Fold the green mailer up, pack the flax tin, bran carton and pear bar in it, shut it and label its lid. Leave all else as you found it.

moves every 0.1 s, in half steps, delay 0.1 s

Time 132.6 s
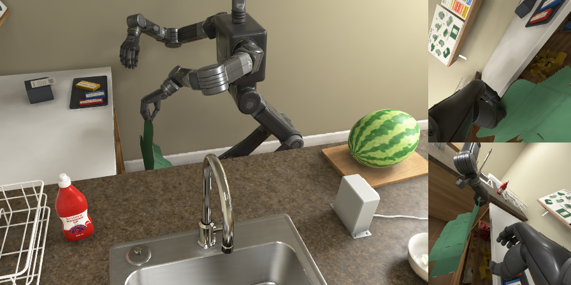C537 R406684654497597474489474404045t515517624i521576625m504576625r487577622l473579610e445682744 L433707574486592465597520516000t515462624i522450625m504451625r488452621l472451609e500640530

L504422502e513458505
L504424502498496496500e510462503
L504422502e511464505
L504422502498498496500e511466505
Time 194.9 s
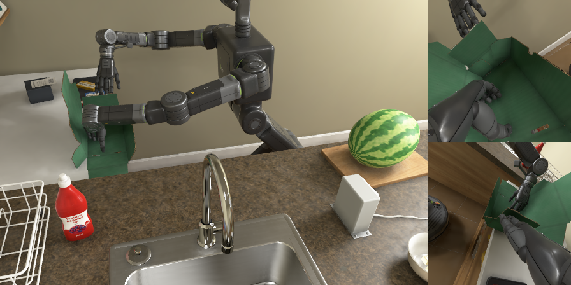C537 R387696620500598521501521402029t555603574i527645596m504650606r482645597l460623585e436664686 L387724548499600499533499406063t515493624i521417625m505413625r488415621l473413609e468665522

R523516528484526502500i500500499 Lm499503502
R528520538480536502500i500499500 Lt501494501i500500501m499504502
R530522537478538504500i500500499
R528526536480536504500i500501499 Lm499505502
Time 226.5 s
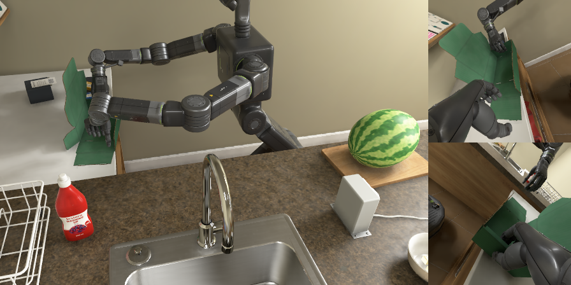C537 R377718617500600499524499403003t517537624i522556626m505554625r488553620l473551609e436676672 L400699523500600500554500416061t516491624i521416625m504415625r488415621l473413609e487653495

R499498514
hold
hold
Rt501536481i498476488r501498500
hold
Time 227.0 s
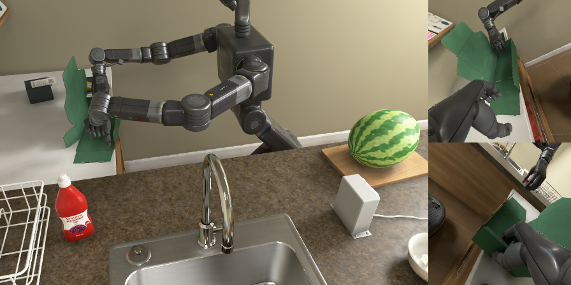C537 R377718619500600500523499403003t517537624i521556626m505554625r488553620l473551609e437676674 L400699523500600500554500416061t516491624i521416625m504415625r488415621l473413609e487652495

hold
hold
R500500500
hold
hold
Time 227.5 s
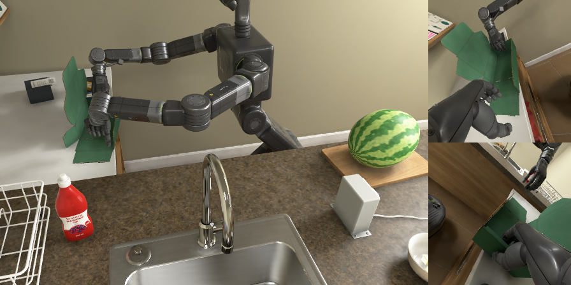C537 R376718619500600499523499403003t516537624i520556626m505554625r488553621l473551609e436676674 L400699523500600500554500416061t516491624i521416625m504415625r488415621l473413609e487652495

hold
R502500502500496500500
R502498502500492500500
R502498502500488500500t500536481m500487493r500498499l500499500
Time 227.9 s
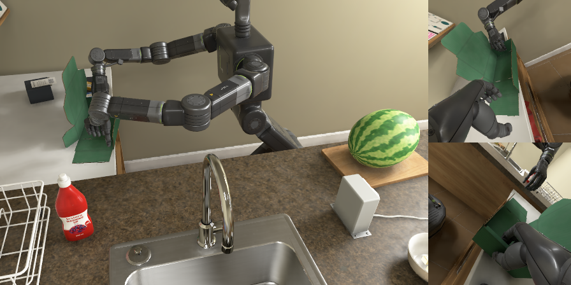C537 R376718619500600499525499403003t516537624i520556626m505554625r488553621l473550609e436676673 L400699523500600500554500416061t516491624i521416625m504415625r488415621l473413609e487652495

R502498502500486500500
R502498502500486500500
R504498502500486500500 L502496502
R504498502500486500500
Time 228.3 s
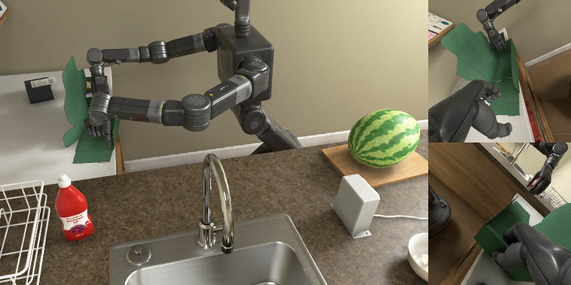C537 R376718619501600499533499406002t516537624i520557626m503553625r488551620l473550609e435673670 L400699523500600500554500416061t516491624i521416625m504415625r488415621l473413609e487652495

R504498502500490502500
R502498502502494502500
Rt499535482i500475488m501489494r500498499
R502498502500498500500
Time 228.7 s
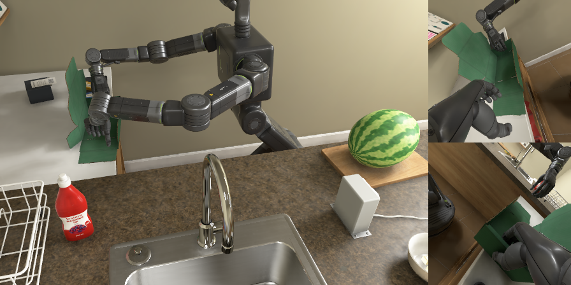C537 R376718619500600500539500408002t516537624i519557626m503553625r488551620l473550609e435672668 L400699523500600500554500416061t516491624i521416625m504415625r488415621l473413609e487652495

hold
hold
R504498504500496500500
R504498504500492500500
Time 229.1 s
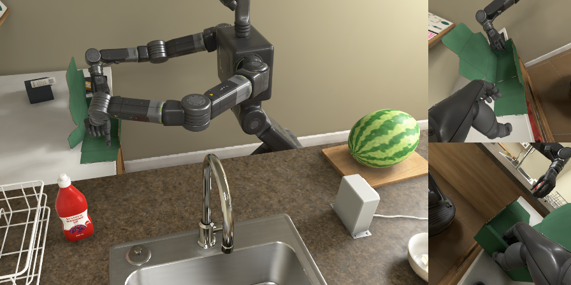C537 R376718619500600500540499408002t516537624i520557626m502553625r488551620l473550609e435671667 L400699523500600500554500416061t516491624i521416625m504415625r488415621l473413609e487652495

R504498504500488500500
R504498502500486500500t498535482m503489494r500499500
R504498502500488502500
R506498503500490502500
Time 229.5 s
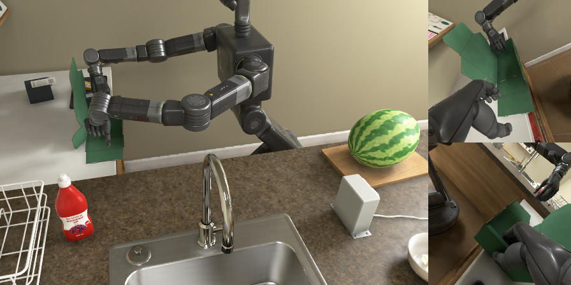C537 R377718619501600499546499411003t516537624i520557626m502553625r488551620l473550609e434669664 L400699523500600500554500416061t516491624i521416625m504415625r488415621l473413609e487652495

hold
hold
hold
hold
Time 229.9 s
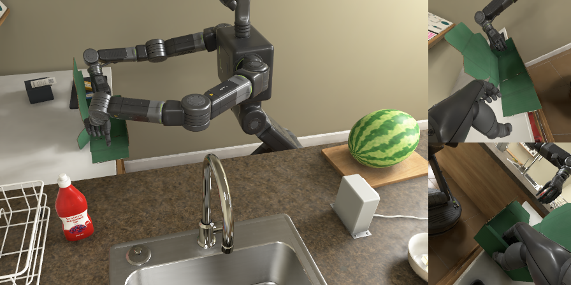C537 R377718620500600500549500413003t516537624i520557626m502553625r488551620l473550609e434668663 L400699523500600500554500416061t516491624i521416625m504415625r488415621l473413609e487652495

Rt497535482r500498499
R504500502
hold
hold
Li500499500
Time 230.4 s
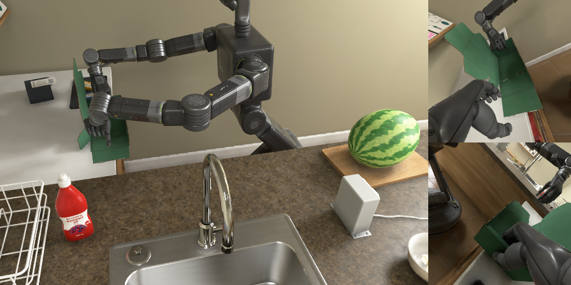C537 R377718620500600500549500413003t515537624i520557626m502553625r488551620l473550609e434668663 L400699523500600500554500416061t516491624i521416625m504415625r488415621l473413609e487652495

Lt515493501i501490499m500496501
Lt542469494i502469493m500481502r499489501l499497499
Lt553446478i504457484m500457495r498472497l495489496
Lt536430460i504459478m500448485r496452485l491474486
Lt501434455i503476484m500460481r496457479l490471480
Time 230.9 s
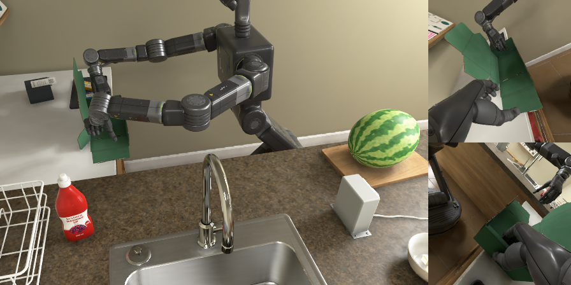C537 R377718620500600500549500413003t515537624i520557626m502553625r488551620l473550609e434668663 L400699523500600500554500416059t558464619i523386619m504393627r487402622l471409608e487652495

Rt496535482i499475487m503488493r501497499 Lt485457470i502489491r497476484
Lt488482486i501493492m500490491r499490491l497491491
Lt492494497m500493494r499494494l498495495
Rt498527489i499481492m498492496r500498499 Lt495498500m500495495l499497497
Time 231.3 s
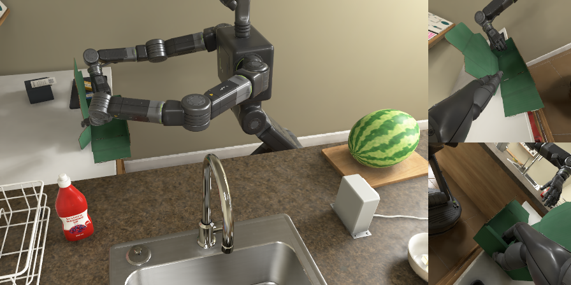C537 R377718620500600500549500413003t515537624i521556625m507553625r488551620l473550609e434668663 L400699523500600500554500416027t561398575i526360601m504352607r483360602l461380588e487652495

Rt498510497i499494498m498497499r500499500 Lm500497497
Rt500500499i497501500m499501500r500501500 Li500499500r500499499
Rt500501499i495504500m501502500l500501500
R502500502t500500499i499504500m501502500r500501499l499502500
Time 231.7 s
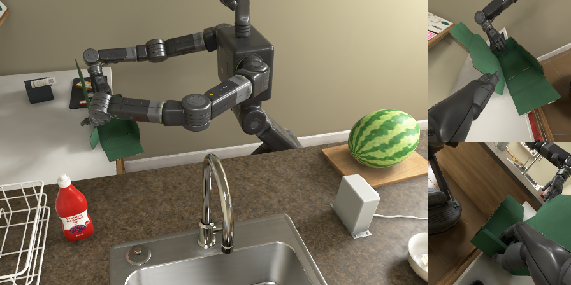C537 R377718620500600500549500413006t515534625i523555625m505554625r488552621l472550609e434669663 L400699523500600500554500416030t556396575i527357597m504347602r482355597l460377585e487652495

Rt500500499i499504500m500503500r500502500l501503500
Rt500496499i499506500m500506500r500508500l500506500 Li500500499
Rt500491500i500510500m499511500r500515501l500518500
Rt500486500i500514500m499514500r500517501l500517500 Li500500499
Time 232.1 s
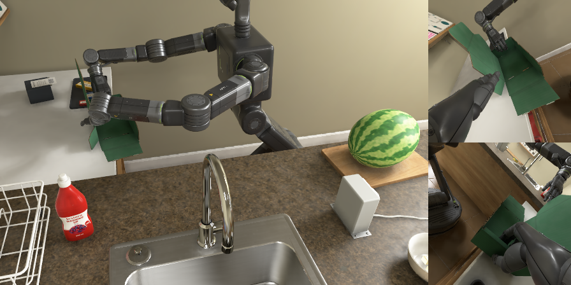C537 R377718620500600500549500413012t516532624i521560625m506558625r488556621l473554609e434668663 L400699523500600500554500416030t556396575i527357597m504346602r482355597l460377585e487652495

Rt500485500i500516500m499517500r500517501l499518500
Rt500485500i500517500m499516500r500518500l500519500
Ri500511500m499513500l501515500
Ri500505500m499507500 Li500500501
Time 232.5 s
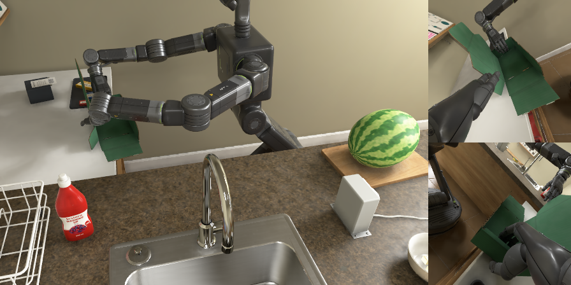C537 R377718620500600500549500413048t515515624i521579625m505577625r488578622l471578610e434668663 L400699523500600500554500416030t556396575i527357596m504346602r482355597l460377585e487652495

Rr500502500
hold
hold
hold
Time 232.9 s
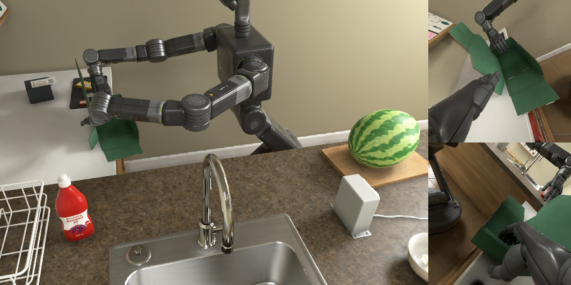C537 R377718620500600500549500413060t515509624i521584625m504584625r488585622l473587609e434668663 L400699523500600500554500416030t556396575i527357597m504346602r482355597l460377585e487652495

hold
R504490502 L502502496
R504454502 L505520469498504500500
R506414499 L508540439498508498500
R519402484500510500500 L512552420498508498500
R537418468502520500500 L512554418496508498500
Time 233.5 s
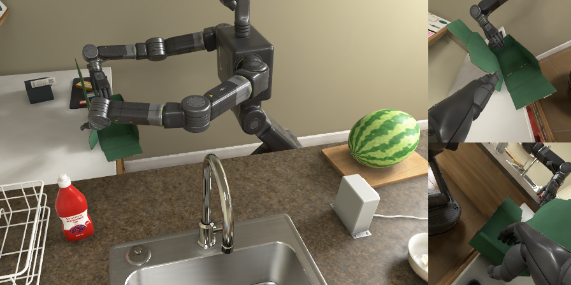C537 R377710620500600499549500413060t515509624i521584625m504584625r488585622l473587609e433666665 L400703517501600499551499414030t556396575i527357597m504346602r482355597l460377585e487654495

R556452452502530500500e511538549 L512554418496510500500
R569478441502536500500e514546545 L509552425496510500500
R574496435502540498500 L507534451
R574496433500540498500 L504512482
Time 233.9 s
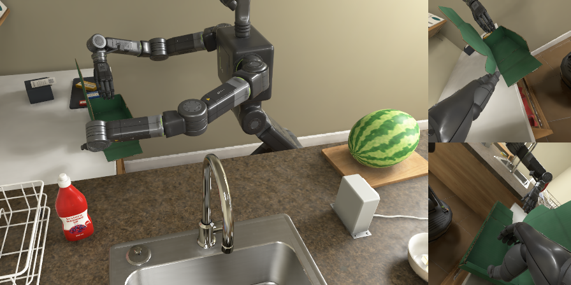C537 R386699611499600501533502406060t515509624i521584625m504584625r488585622l473587609e435672674 L403714501501600498546497411030t556396575i527357597m504346602r482355597l460377585e484659499

R572496433500540500500
R568496437500538500500
R546496457500526500500
R521496484
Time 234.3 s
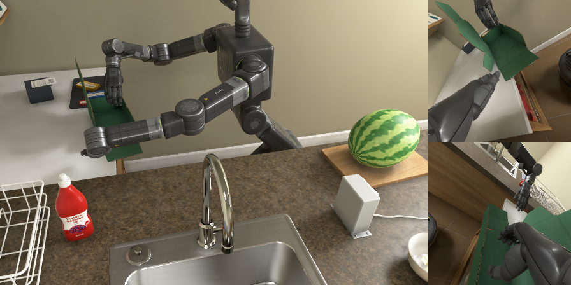C537 R400699597500600503507503400060t515509624i521584625m504584625r488585622l473587609e438679677 L403716498501600497545497411030t556396575i527357597m504347602r482355597l460377585e482660501

L500496504
hold
hold
hold
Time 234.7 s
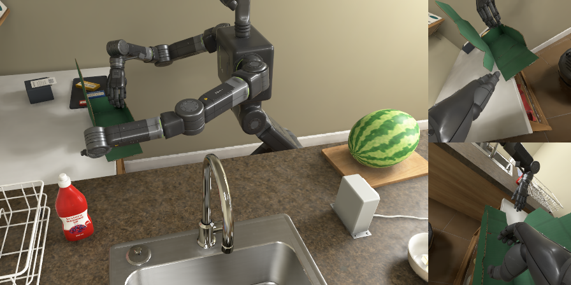C537 R402699595500600502502502400060t515509624i521584625m504584625r488585622l473587609e438680677 L403716498501600497545497411030t556396575i527357597m504347602r482355597l460377585e482660501

hold
R500498502
L502496504
R500498502
hold
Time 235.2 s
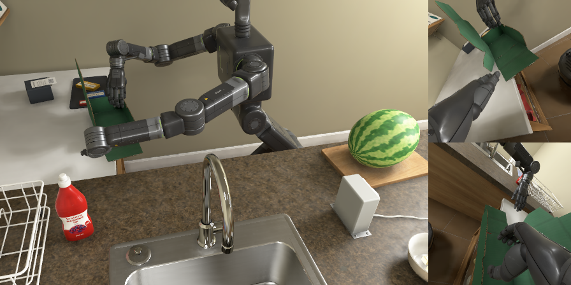C537 R402699595500600502502502400060t515509624i521584625m504584625r488585622l473587609e438680677 L403716498501600497545497411030t556396575i527357597m504347602r482355597l460377585e482660501

L504496502
hold
hold
B501500500
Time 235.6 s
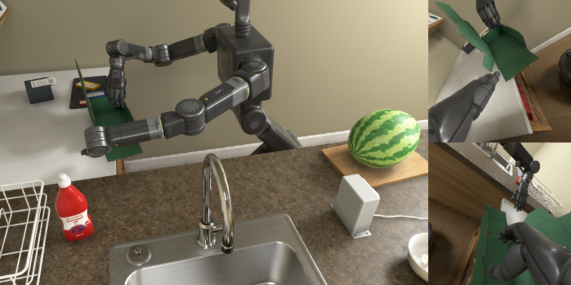C537 R402699595500600502502502400060t515509624i521584625m504584625r488585622l473587609e438680677 L403716498501600497545497411030t556396575i527357597m504347602r482355597l460377585e483660500

B502499500
B504499500
B505498500
B506498500
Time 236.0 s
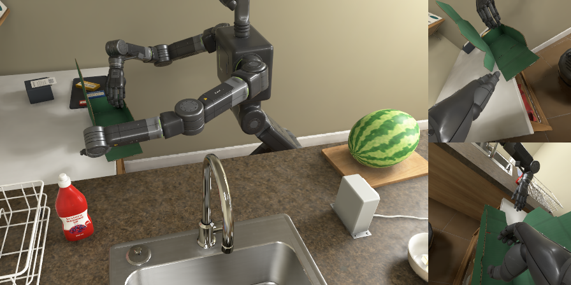C537 R401698595500600502502502400060t515509624i521584625m504584625r488585622l473587609e437680677 L402716498501600497545497411030t556396575i527357597m504347602r482355597l460377585e482660500

B507498500
B507497499
B508497499
B509497500
